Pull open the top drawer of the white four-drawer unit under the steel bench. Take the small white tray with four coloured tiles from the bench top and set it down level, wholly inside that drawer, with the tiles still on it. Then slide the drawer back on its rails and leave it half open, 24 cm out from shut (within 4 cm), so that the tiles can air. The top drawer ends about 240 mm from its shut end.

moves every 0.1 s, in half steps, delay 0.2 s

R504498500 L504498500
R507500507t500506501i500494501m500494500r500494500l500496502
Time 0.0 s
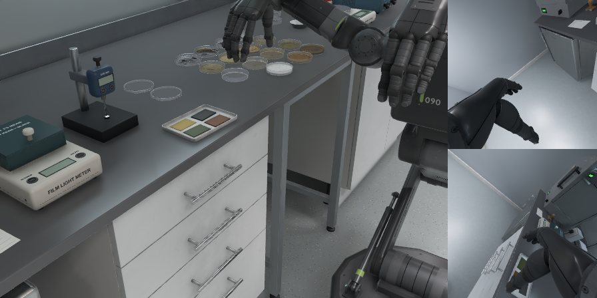C529 R514579506500600500441500419096t515488623i521606624m504606625r487607622l472604602e534564597 L564564417500600500559500581096t515512623i521394624m504394625r487393622l472396602e650548420

R514504516t500511501i500489501m500488500r500488500l500491504
R525510533t500511501i500488501m500488500r500488500
R537516550500498502500t500512500i500488500m500488500r500488500
R543518555t500512500i500489500m500488500r500488500l501494503
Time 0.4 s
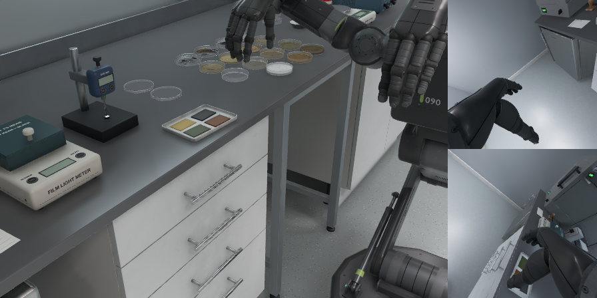C529 R516580510501600500441500419082t515498624i521595626m504596625r488596622l472597606e532569598 L564564416500600500559500581096t515512623i521394624m504394625r487393622l472396602e650548420

R536514542502496500500t500512500i500489500m500488500r500488500l501490503
R527510529504496500500t500512500i500489500m500488500r500488500l501485502e456578443 L502498498
R524510525t500511500i500489500m500488500r500488500l500486501e475552465 Le496500502
R523510527t500510500i500488500m500488500r500488500l500488500e495534489
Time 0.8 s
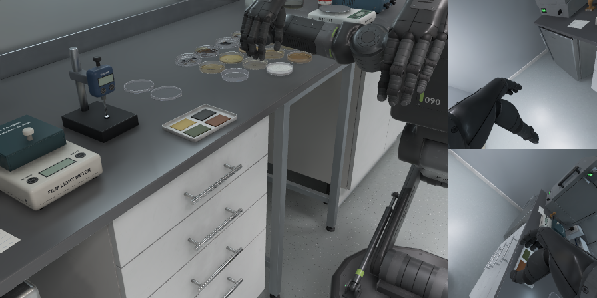C529 R523583518500600499443499418058t515510624i521583626m504583625r488583622l473588609e524588593 L564564417500600500559500581096t515512623i521394624m504394625r487393622l472396602e650548420

R523508531502500500500t500509500i500489500m500489500r500493500l500489500e505522507
R523510531t500508500i500494500m500495500r500495500l500495500e510522517
R521512526502496500500t500503500i500497500m500497500r500496500l500496500e514516520
R520514522504494502500t500503500r500497500e514518522
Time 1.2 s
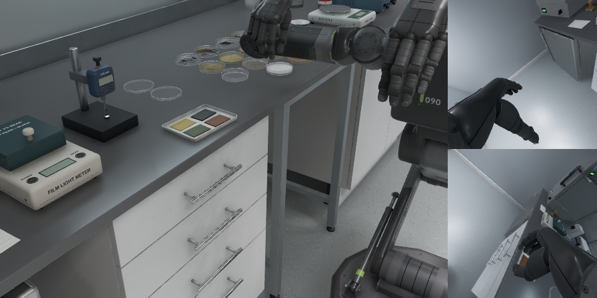C529 R527586524499600500443500418031t515522624i521569626m504569625r488571622l473572609e522596589 L564564417500600500559500581096t515512623i521394624m504394625r487393622l472396602e650548420

R520518522504492502500t500503499i500497499m500498499e518518522
R522520524504492502500t500502500i500499500m500499500e520520522
R522520524506492501500e518520522
R522522524506492501500i500501500e518522520
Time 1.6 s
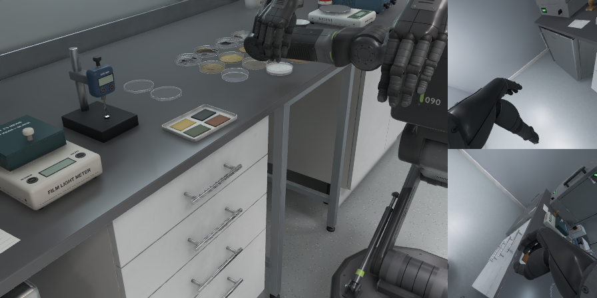C529 R531590529498600502448501415024t515527624i521566625m504567625r488567622l473570609e526601595 L564564417500600500559500581096t515512623i521394624m504394625r487393622l472396602e650548420

R516532516510484503500e516528516
R509548507514474505500e517538512
R499558492517466506500e515534510
R490556477519466506500
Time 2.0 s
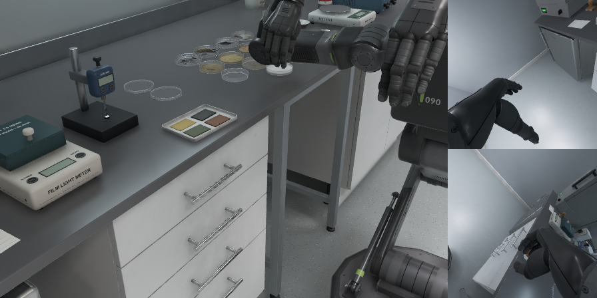C529 R534598533495599509458506410025t515527624i521567625m504567625r488567622l473570609e529607598 L564564417500600500559500581096t515512623i521394624m504394625r487393622l472396602e649548420

R482550464519466506500
R474548457517466506500
R471546453517466506500
R469546451517466508500
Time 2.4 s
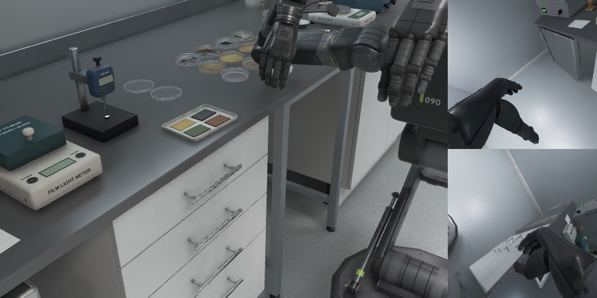C529 R530609527488597520481518403025t515527624i521567625m504567625r488567622l473570609e530607599 L564564417500600500559500581096t515512623i521394624m504394625r487393622l472396602e649548420

R467544448517466508500
R467546448517466506500
R467544448517466506500
R467544448517466508500
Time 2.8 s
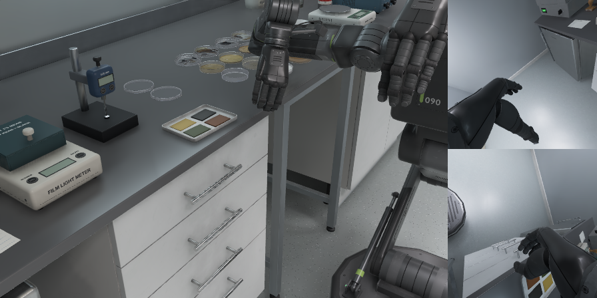C529 R523618518478593528501529404025t515527624i521567625m504567625r488567622l473570609e527600597 L564564417500600500559500581096t515512623i521394624m504394625r487393622l472396602e649548420

R467544448517466508500
R467546448517466506500
R469544449517466506500
R469544449517466508500e475452433
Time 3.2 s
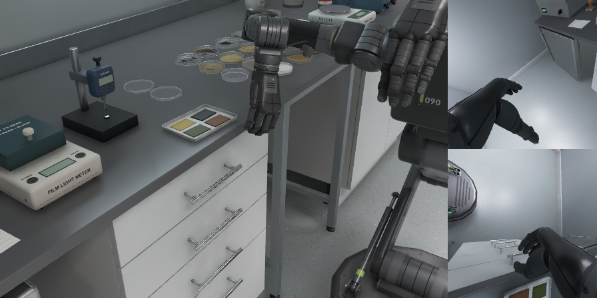C529 R514629507466587535525544414025t515527624i521567625m504567625r488567622l473570609e520584586 L564564416500600500559500581096t515512623i521394624m504394625r487393622l472396602e649548420

R469544449515466508500e477462427
R467546450516466506500e480470424
R465548452517468506500e482476424
R464556458517468506500e486480422
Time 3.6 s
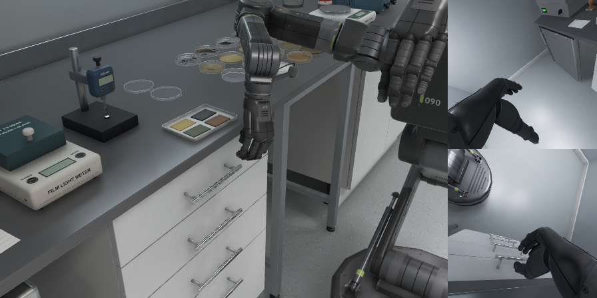C529 R508638497455582536541555427025t515527624i521567625m504567625r488567622l473570609e516577574 L564564416500600500559500581096t515512623i521394624m504394625r487393622l472396602e649548420

R460564476512476505500
R458570502506486503500
R462562516502494502500e495516491
R470548519e498506498
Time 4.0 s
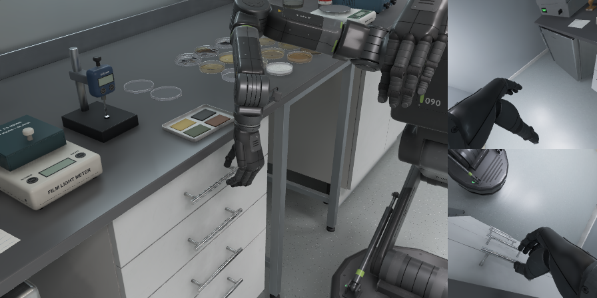C529 R497653491445576535552564443025t515527624i521567625m504567625r488567622l473570609e513574558 L564564416500600500559500581096t515512623i521394624m504394625r487393622l472396602e649548420

R478532514e500496496
R485524512e500498498
R491510507
hold
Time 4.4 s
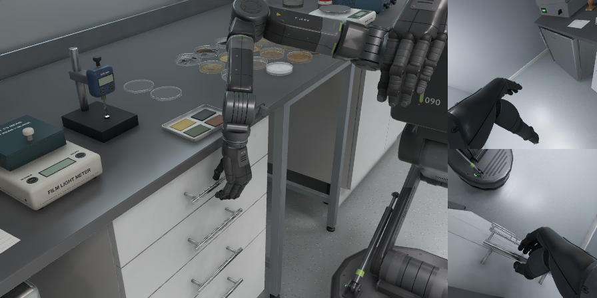C529 R492661494444576534552564444025t515527624i521567625m504567625r488567622l473570609e512575557 L564564417500600500559500581096t515512623i521394624m504394625r487393622l472396602e650548420

hold
hold
hold
hold
hold
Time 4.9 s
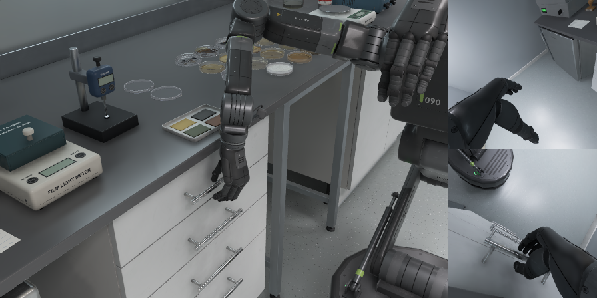C529 R491662494444576534552564444025t515527624i521567625m504567625r488567622l473570609e512575557 L564564416500600500559500581096t515512623i521394624m504394625r487393622l472396602e650548420

R504494498
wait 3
Rt500504500i500497500m500496500r500496500l500496500
Rt500505500i500496500m500495500r500495500l500495500
Rt500505500i500496500m500495500r500495500l500495500
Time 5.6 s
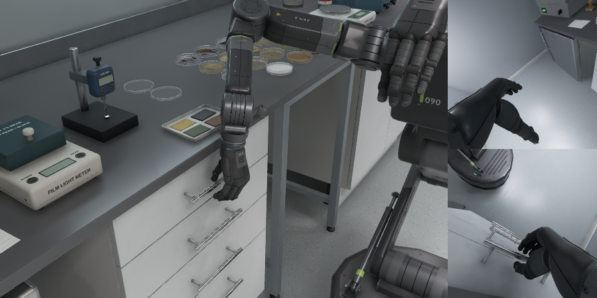C529 R492662494444576534552564444025t515527624i521567625m504567625r488567622l473570609e512575557 L564564416500600500559500581096t515512623i521394624m504394625r487393622l472396602e650548420

Rt500505500i500496500m500495500r500495500l500495500
Rt500505500i500496500m500495500r500495500l500495500
Rt500505500i500496500m500494500r500495500l500495500
Rt500500499i500495500m500494500r500494500l500495500
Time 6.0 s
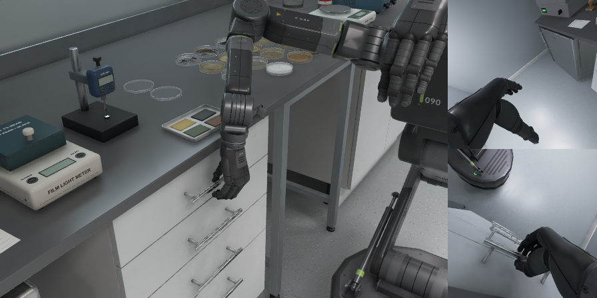C529 R492662494444576534552564444014t515532625i521562625m504561626r488561622l472564609e512575557 L564564417500600500559500581096t515512623i521394624m504394625r487393622l472396602e650548420

Rt500499499i500495500m500494499r500494500l500495500
Ri500495500m500495499r500494500l500494500
Ri500495500m500497500l501500500
Rt500502500i500497500m500501500r500497499l501498499
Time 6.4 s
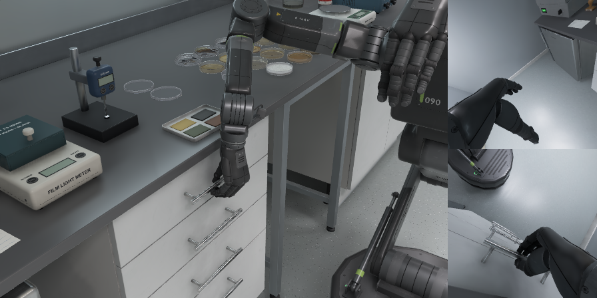C529 R491662494444576534552564444007t515533624i521557625m504553625r488554622l472558610e512575557 L564564417500600500559500581096t515512623i521394624m504394625r487393622l472396602e650548420

Rt501515496i499494497m500498499r500497498l501497499
Rt503527490i499489494m500495497r501495498l500498499
Rt504532485i499487493m501492496r501495498l500498499
R506496499
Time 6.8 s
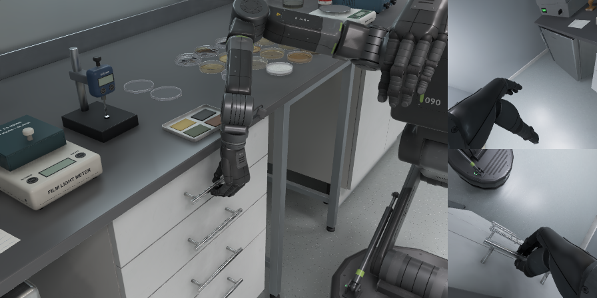C529 R491662494444576534552564444001t515534624i520549624m504551624r487552622l472557610e512575557 L564564416500600500559500581096t515512623i521394624m504394625r487393622l472396602e650548420

R515496493t504529486i499491495r501494497
R522496486t504528487m500496498l501496499
R530496479i501491496
R541496472t505530486r501496498
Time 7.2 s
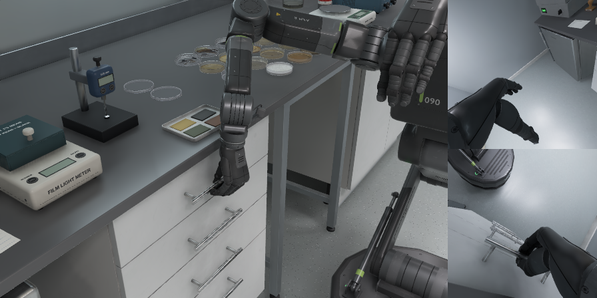C529 R491662494444575534553564444000t514537623i519546622m505546623r487551622l472558609e512574557 L564564417500600500559500581096t515512623i521394624m504394625r487393622l472396602e650548420

R558494460r501496498l501498500
R571494451
R580496444
R587496441498502498500l500496499
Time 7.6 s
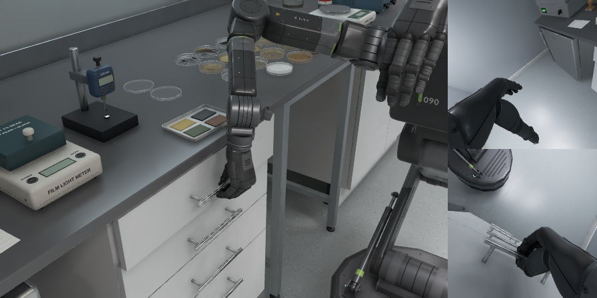C529 R497662490444576534553564444000t514536623i523545622m505545622r488551622l472558609e512573553 L564564417500600500559500581096t515512623i521394624m504394625r487393622l472396602e650548420

R593496435493502491500t504528487m500496498
R595496433487502487500m500497498l500495499e506500444 L502498502
R598494432486502482500e505504450
R600494432484502480500t504530486i496490495m500496498l501495499e507508448
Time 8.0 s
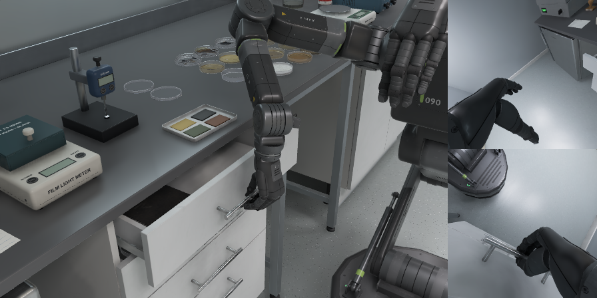C529 R513662478446577533554562443000t515537623i524545622m505546622r488551622l473559610e513570539 L564564416500600500559500581096t515512623i521394624m504394625r487393622l472396602e650548420

R600494430484502480500l501494498e508506446
R600494430484502480500t505529487e509510449 L504498500
R598494432484502480500
R591494435484502480500m501495498
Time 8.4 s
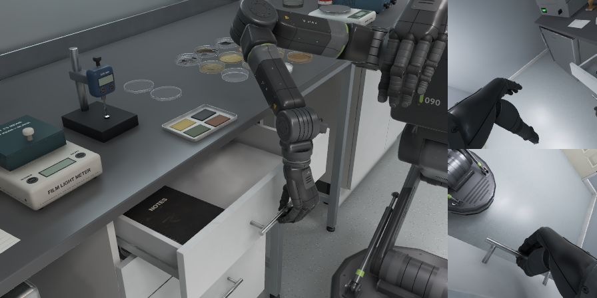C529 R533662464457587525561549438000t513538623i520546623m504546623r488551622l472559610e515571529 L564564416500600500559500581096t515512623i521394624m504394625r487393622l472396602e650548420

R580494444486502482500l502495499
R565494456487502487500
R543494470491502491500
R528494483494502495500l501494498e501512490
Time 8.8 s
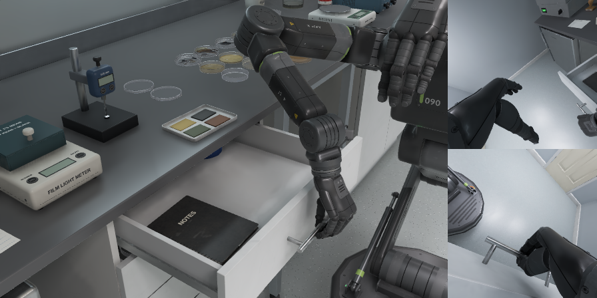C529 R551662451469594516567534434000t513538623i518546623m505545623r488550621l472559610e517573519 L564564416500600500559500581096t515512623i521394624m504394625r487393622l472396602e650548420

Rt505530486r500497499l501494498e498510498
R506494499498502500500
hold
Rm500495497r501496498l501495498
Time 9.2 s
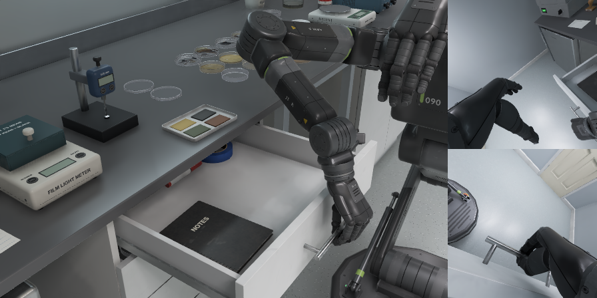C529 R557662447473596513568528433000t513539623i518546623m505545623r488551622l472560610e518575516 L564564416500600500559500581096t515512623i521394624m504394625r487393622l472396602e649548421

Rt504520492i501492497m500497498r501497499l501497499
Rt501505498i501498499m500499499r500499500l500499500
R504492498t500499500i500501500m500501500r500501500l500501500
R504490498t500499500m500502500r500502500l500501500
R504488498t500499500i499502500m500502500r500502500l500502500
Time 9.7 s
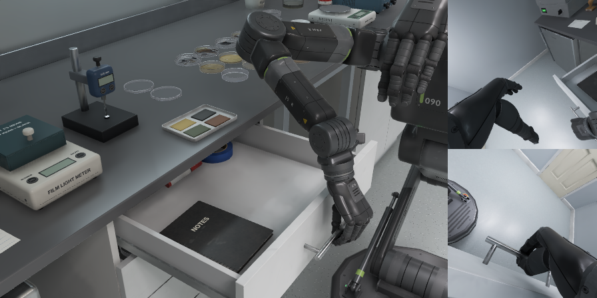C529 R557662447474596513568528432000t513537623i519547623m505546623r487551622l472561610e518575516 L564564416500600500559500581096t515512623i521394624m504394625r487393622l472396602e649548421

R506480499t500499500i499502500m500503500r500502499l500503500
R510468497t501494500i499510501m500510501r500507499l500506500
R513452495t502487500i501517501m500517500r500514498l501507499
R512432497498500500500t502481499i501520499m500521499r501516498l501509500
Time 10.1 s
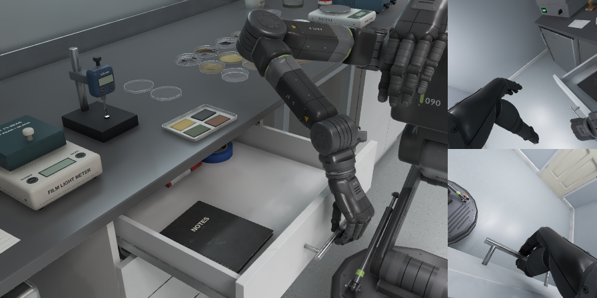C529 R558660446474596513568528432003t513533624i517552624m505552625r487557623l472563610e518574516 L564564416500600500559500581096t515512623i521394624m504394625r487393622l472396602e649548421

R512416503500500496500t501481500i503522501m500519500r501515499l500513500 L504498502
R508398505499500492500t500483500i501519501m499515500r501514500l499518500
R499388514495500485500t500485501i502518501m499517500r500515501l500516499
R485392529492502479500t500485500i501517500m499519500r500517501l500514497e478498576
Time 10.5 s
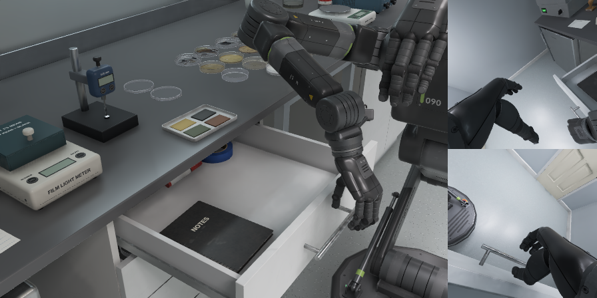C529 R560645446475596512569526432048t515513624i519576625m505576625r488575621l473576610e519568518 L564564417500600500559500581096t515512623i521394624m504394625r487393622l472396602e650548421

R461408546492502479500t501483499i501516500m500520500r499519500l500513496e474510594
R437430562494500483500t500486499i501513500m500517500r500516499l500512495e482506601
R421458568497498488500m500511500l500509496e486516597
R414478572499498492500i500506499r500507500l499506497e488530593
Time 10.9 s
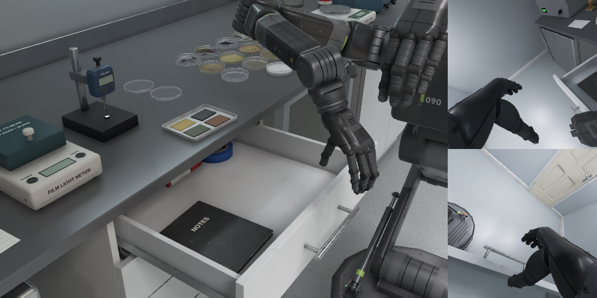C529 R555625453488599507571513430090t515493624i520598625m504598625r488597622l473596606e515566533 L564564416500600500559500581096t515512623i521394624m504394625r487393622l472396602e650548421

R410488571501498494500i500503499r500505500
R408486571498498496500r500503500
R410488571499498494500
R410488573
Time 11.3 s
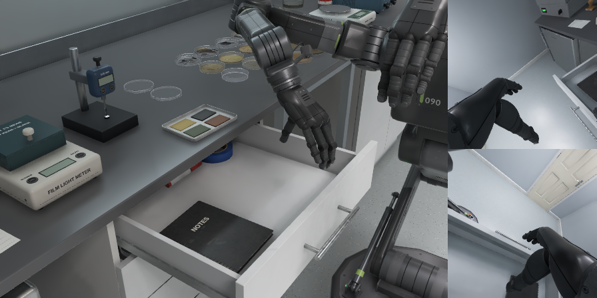C529 R537620467495600504573507431096t515488623i521605625m504606625r488607622l472604603e513571554 L564564416500600500559500581096t515512623i521394624m504394625r487393622l472396602e649548420

R410488575500500496500
R414490574500498496500
R414492578500498496500
R417494580500498496500
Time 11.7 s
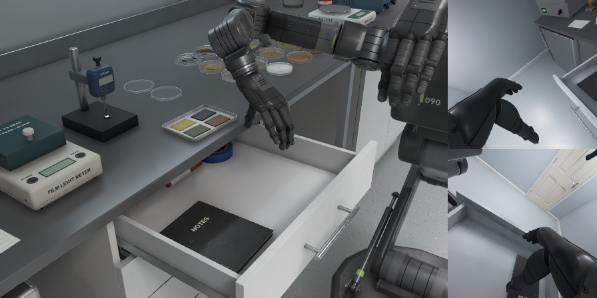C529 R517618483499600503573503432096t515488623i521605624m504606625r488607621l472604602e514577568 L564564417500600500559500581096t515512623i521394624m504394625r487393622l472396602e650548420

R421498584500498496500
R425500585
R427504589502498500500
R430506589502498500500
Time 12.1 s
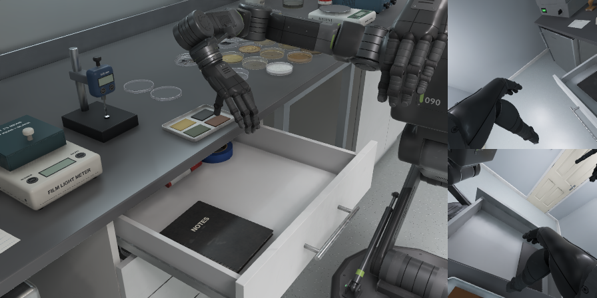C529 R500617500503600502574499433096t515488623i521605624m504606625r488607621l472604602e516581577 L564564417500600500559500581096t515512623i521394624m504394625r487393622l472396602e650548420

R439508584
R448508573502498502500
R464504553
R481502532
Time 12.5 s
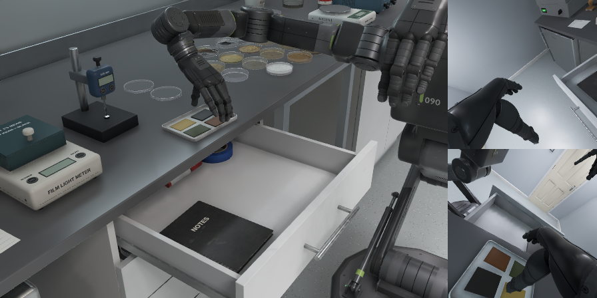C529 R484620520503600501575499434096t515488623i521605624m504606625r488607621l472604602e518584582 L564564417500600500559500581096t515512623i521394624m504394625r487393622l472396602e650548420

R493498513
hold
R502496500500500500500
hold
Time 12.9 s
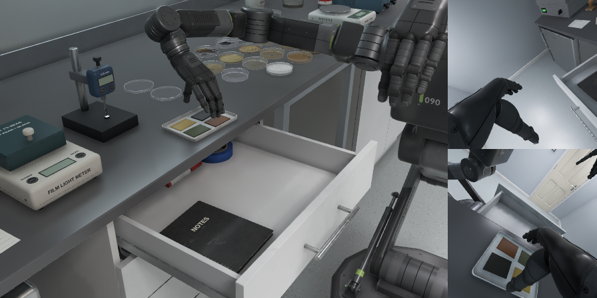C529 R481620524503600502576499435096t515488623i521605624m504606625r488607621l472604602e518585582 L564564416500600500559500581096t515512623i521394624m504394625r487393622l472396602e650548420

R504498500
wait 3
Rt501498500i500503499m500501500
Rt500491496i500511494m500507496r500503498l500502499
Rt501484492i500518489m500513492r500511494l499507495
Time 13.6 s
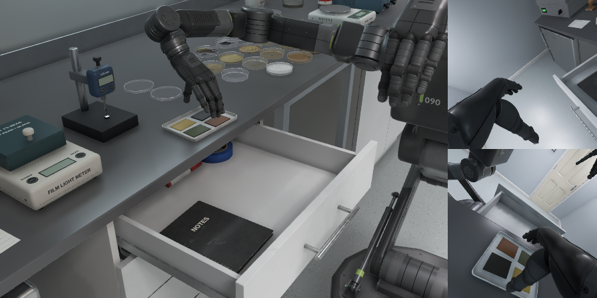C529 R481620524503600502576499435096t515488623i521605624m504606625r488607621l472604602e518585582 L564564416500600500559500581096t515512623i521394624m504394625r487393622l472396602e650548420

Rt499481487i500519487m500520486r500515490l499511492
Rt502484487i500516486m500514489r500516489l498517485
Rt499492492i500509490m500509492
Rt500495495m500505495r500508493
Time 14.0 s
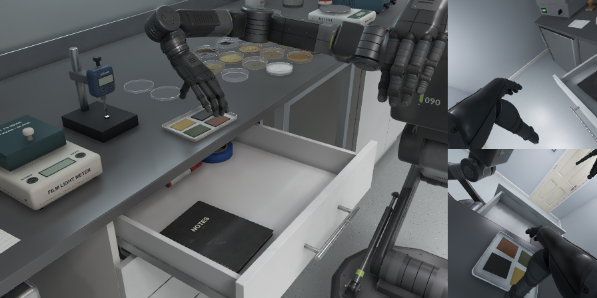C529 R481620524503600502576499435096t515471614i521623615m504623615r488619614l471612597e518585582 L564564417500600500559500581096t515512623i521394624m504394625r487393622l472396602e650548420

Rt499499498m500504497r500506495l499504495
R502498500t500502502i500498502m500499502r500498502l501498502
R502508500t500505505i500495505m500496504l502496505
R502520500i500495505m500495505r500495504
